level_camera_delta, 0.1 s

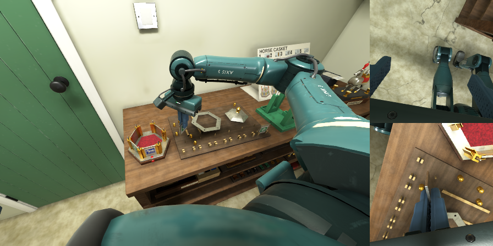R -5 339 354, 1 100 0, -83 1 55, 2. L -364 251 28, -1 100 0, 87 1 49, 110. Base. Head -29 43. Camera 484, 0 69 73, 100 0 0

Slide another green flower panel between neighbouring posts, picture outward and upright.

R445490495500472501498 L500500500500500500500 B500500500
